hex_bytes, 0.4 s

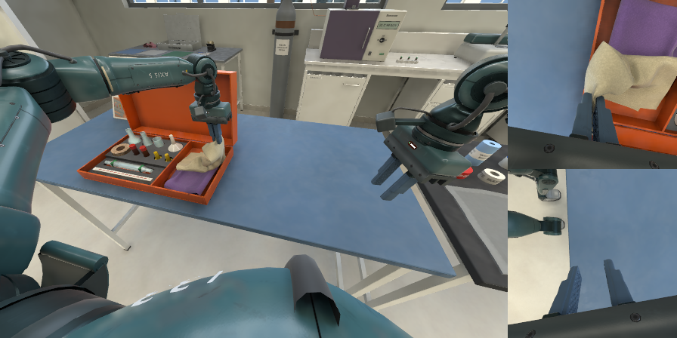R 274 281 236, -14 99 0, 1 0 100, 31. L -121 329 482, 5 100 -1, -96 5 26, 4. Base. Head 14 44. Camera 460, 0 69 72, 100 0 0

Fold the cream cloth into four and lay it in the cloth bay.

800800800800800800B7C800800800800800800F24800800800800800
